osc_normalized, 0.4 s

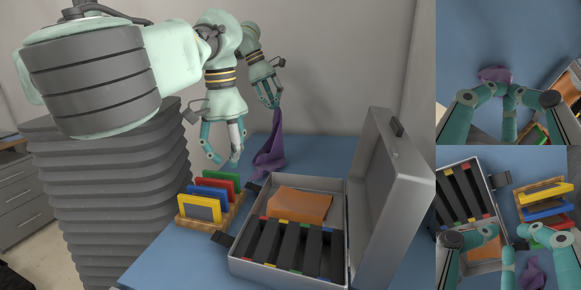R 382 -205 990, 0 0 -100, -44 90 0, 27, tips 0 -22 146, 19 11 146, -19 11 147. L 506 166 1014, 33 -11 -94, 80 -49 34, 0, tips 0 7 146, 9 -4 147, -6 -2 147. Base. Camera 445 -685 1204, -16 92 -35, 99 13 -11

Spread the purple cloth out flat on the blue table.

[0.087, 0.440, -0.111, -0.001, 0.003, -0.119, 0.61, 0.000, 0.000, 0.000, 0.000, 0.000, 0.000, 0.000, 0.000, 0.000, 0.360, 0.201, -0.395, 0.028, 0.054, -0.004, 1.00, 0.000, 0.000, 0.000, 0.000, 0.000, 0.000, 0.000, 0.000, 0.000, 0.000, 0.000, 0.000]
